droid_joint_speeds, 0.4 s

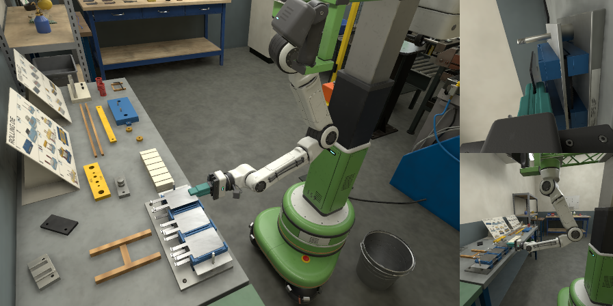R joints 18 -36 -22 110 2 14 75, 688 30 74, 100 -1 0, 0 0 -100, 3. Torso joints 585. Base. Camera 976 741 841, -41 -68 -61, -87 48 5

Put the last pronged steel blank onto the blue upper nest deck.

[-0.04, 0.02, 0.03, -0.03, 0.04, 0.03, -0.01, 1.00, 0.000, 0.000, 0.000, 0.000]
